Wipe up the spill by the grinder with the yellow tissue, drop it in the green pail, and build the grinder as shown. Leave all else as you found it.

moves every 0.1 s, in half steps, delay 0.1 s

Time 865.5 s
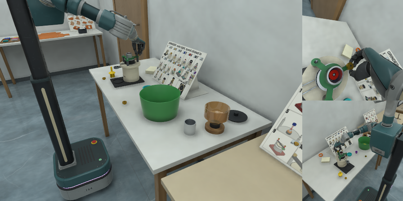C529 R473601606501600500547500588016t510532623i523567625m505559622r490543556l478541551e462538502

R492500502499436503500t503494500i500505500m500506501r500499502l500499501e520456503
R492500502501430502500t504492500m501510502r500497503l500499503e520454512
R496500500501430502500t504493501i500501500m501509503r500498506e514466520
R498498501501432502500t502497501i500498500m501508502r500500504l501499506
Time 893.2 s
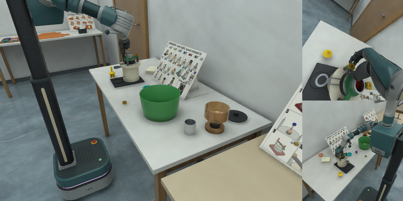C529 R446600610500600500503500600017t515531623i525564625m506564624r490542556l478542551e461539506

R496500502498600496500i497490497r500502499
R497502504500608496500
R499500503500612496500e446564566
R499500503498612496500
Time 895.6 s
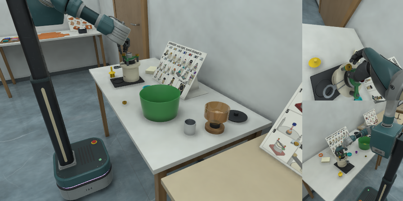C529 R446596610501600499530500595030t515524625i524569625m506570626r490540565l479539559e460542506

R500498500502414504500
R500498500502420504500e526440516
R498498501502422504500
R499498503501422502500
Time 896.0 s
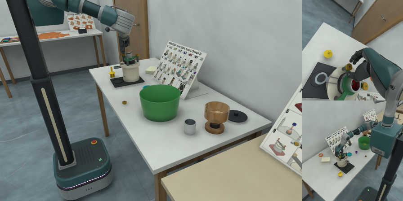C529 R446596610501600499469501595030t515524625i524569625m506570626r490540566l479539559e465531509

R497498504501420502500
R497498504501416502500
R496500502499406503500
R496500502499398503500e480496593
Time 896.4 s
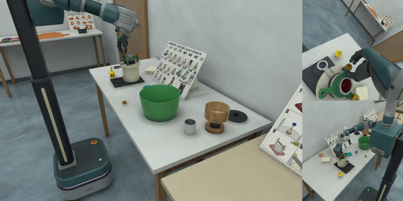C529 R446596610501600500427501568030t515524625i524569625m506570626r490540566l479539559e464532516

R497498504501396502500
R499498503500396500500
R498500501500396500500e460482610
R498500501497402499500
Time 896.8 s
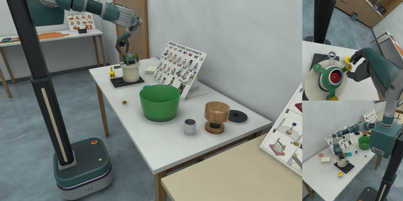C529 R446596610500600501400500501030t515524625i524569625m506570626r490540566l479539559e459531536

R498498501499416498500
R498506501499434498500
R502518499499454498500
R499524498499472498500t500506500i500496500m500494500
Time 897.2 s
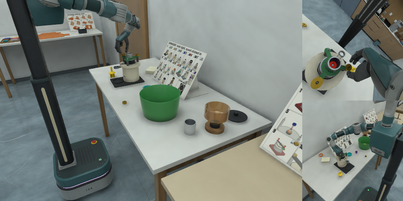C529 R446597611499600501420500440030t515524625i524569625m506570626r490540566l479539559e450528553

R499520498t500511500i500490500m500489500
R499512498t500503499i500499500m500498499
R499506498499502498500t501507498i499498499m500497498r500500499l500500499
R500504500499516498500t501514495i499495498m499494496r500500497l501500497
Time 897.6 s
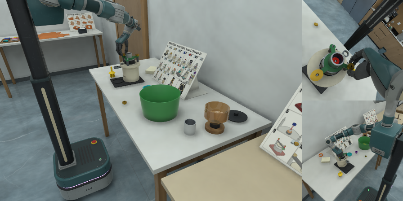C529 R446600611500600500426500433021t515529624i524566625m506566626r490540566l479539559e448529555

R500502500499540498500t502519493i499492497m499491496e515502477
R499502498501568497500t502517494r500500497l501501497
R496500497501592497500t502517495i499491498m500490497r500500497l501501497
R496500496502606499500e549520401
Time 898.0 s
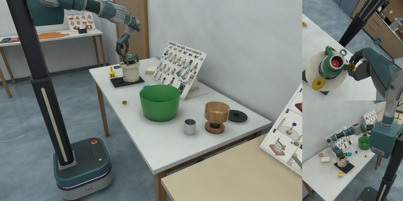C529 R446601611501600500407501463018t515532623i524565624m506565624r490540562l479539556e454531545

R496500497502610499500r500500497l500500498
R496502497502612499500t502518494l500500498
R497502499502612499500r500501497l500500498e528510392
R497502499500606500500
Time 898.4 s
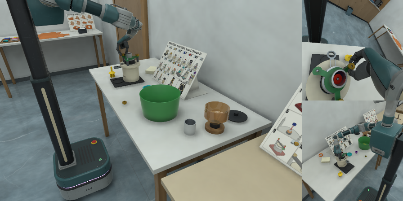C529 R446600610501600500409501541017t514532624i524564625m506565625r490540559l479540553e462534522

R497502499499594498500
R498502501501586497500r499501499l500501499
R498502501501580497500
R497502499501576497500e499508467
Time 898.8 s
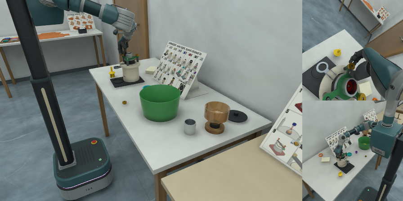C529 R446600610500600499455501589017t515532624i524564625m506565625r490542557l479540552e464532510

R498502501501574497500t503518494i498491497r500501499l500501499
R496502502499580498500
R496502502499586498500
R496502502500594496500
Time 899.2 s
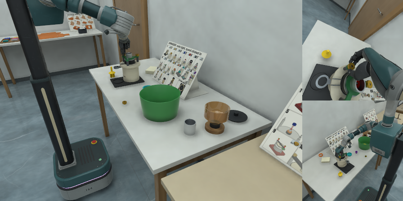C529 R446600610499600500509500600017t515532624i524564625m506565625r490542556l478542551e461540506

R499502503500602496500
R499502503498610496500
R499502503498612496500e445562573
R499500503498608496500
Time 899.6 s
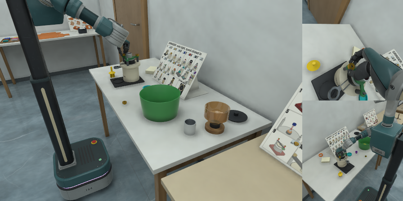C529 R446600610499600501567500574017t515531624i524564625m506564625r490543556l478542551e453552511

R499500503498594496500
R498500501496572497500
R498500501496540497500
hold
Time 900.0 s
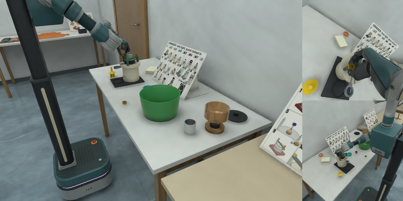C529 R446600611500600501599500513017t514531624i524563624m506564625r490543556l478542551e441561527

hold
R497496499t503517494i498493498m500493498
R498492501500498500500t501508498i499497499m500497499
R498486501500494500500t500499500i500499500m500500499e513488498
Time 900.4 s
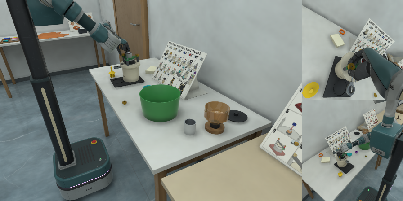C529 R446600611500600500599500511018t515531624i523564625m506565625r490543556l478542551e441561527

R498480501500488500500t500499500i500501500m500501500
R497476499500480500500t500499500i500501500m500502500
R497484499498472501500t500498500i500503500m500503500
R497492499498456501500t500495500i500504500m500504500r500498503l500499501
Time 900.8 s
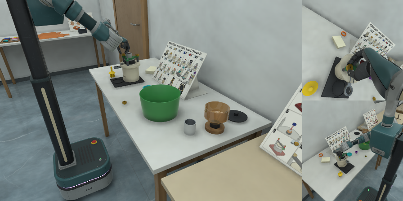C529 R446596611500600500598500521021t515529624i523565625m506566625r490543556l478542551e445558525

R499496498500438500500t500495500r500498506l500498505
R499500498501418502500i500503500r500498505l500499504e547464434
R499500498499404503500l501499506
R499500498499398503500r500500502e550442434
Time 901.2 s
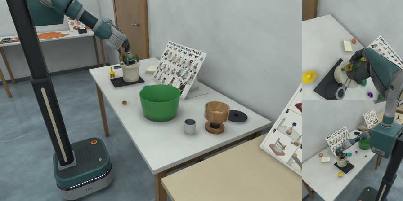C529 R446596611501600499576500566030t514524624i524569625m506570625r490540561l478540555e453551513

R497500499502396504500r500500502l501499504
R497500499502402504500r500500502l500500502
R497498499502408504500r500500502
R500498500502414504500r500500502
